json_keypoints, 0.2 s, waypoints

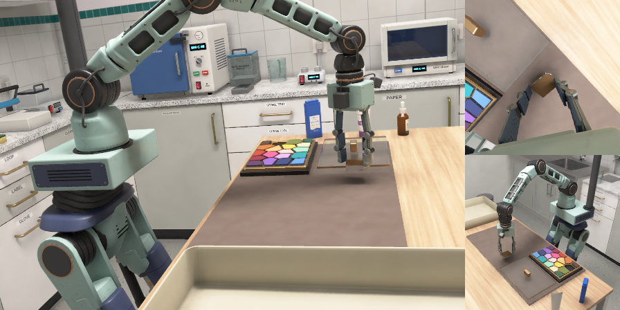R 635 131 79, 1 0 -100, 86 -51 1, 58. Base. Camera 683 -1064 447, -28 92 -27, 96 25 -12
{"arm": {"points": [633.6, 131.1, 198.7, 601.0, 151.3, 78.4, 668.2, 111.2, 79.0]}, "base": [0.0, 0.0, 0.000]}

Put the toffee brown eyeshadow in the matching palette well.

{"arm": {"points": [606.4, 165.2, 209.7, 578.8, 189.8, 89.4, 636.1, 140.4, 90.0]}}
